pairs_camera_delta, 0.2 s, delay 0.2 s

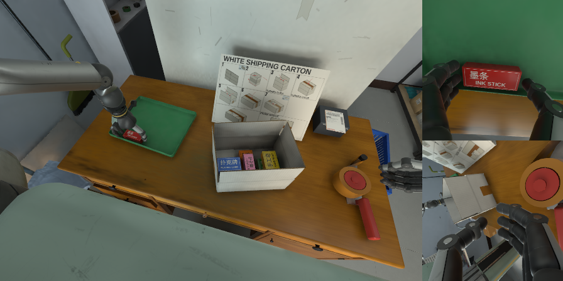R 513 92 533, -68 5 73, 57 66 49, 15, tips 0 -18 145, 23 15 146, 0 15 147, -23 15 146. L -346 -25 813, -4 54 84, 94 30 -15, 98, tips 0 57 145, 23 -59 147, 0 -58 147, -23 -63 144. Base. Head 15 57. Camera 702, 0 -54 -84

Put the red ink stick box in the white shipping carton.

R: position x=-2 y=-2 z=+0 rotation rx=+0.0 ry=+0.1 rz=-0.1 thumb thumb_x=+0 thumb_y=+0 thumb_z=+0 index index_x=+0 index_y=+0 index_z=+0 middle middle_x=+0 middle_y=+0 middle_z=+0 ring ring_x=+0 ring_y=+0 ring_z=+0 | L: position x=-2 y=+6 z=+7 rotation rx=-0.3 ry=+2.2 rz=-1.1 grip=-6 thumb thumb_x=+0 thumb_y=+3 thumb_z=+0 index index_x=+0 index_y=+4 index_z=+0 middle middle_x=+0 middle_y=+4 middle_z=+0 ring ring_x=+0 ring_y=+14 ring_z=+3 | base forward=+0 left=+0 turn_left=+0.0 | head pan=-0.1 tilt=-0.1
